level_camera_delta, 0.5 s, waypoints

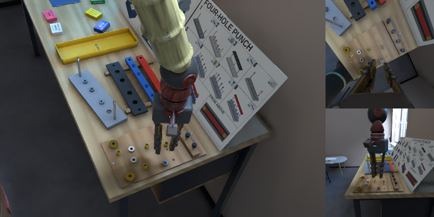R 76 773 539, -1 100 0, 100 1 0, 25. Camera 869, 7 76 65, 100 -9 0

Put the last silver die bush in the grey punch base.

R508546491500507499500
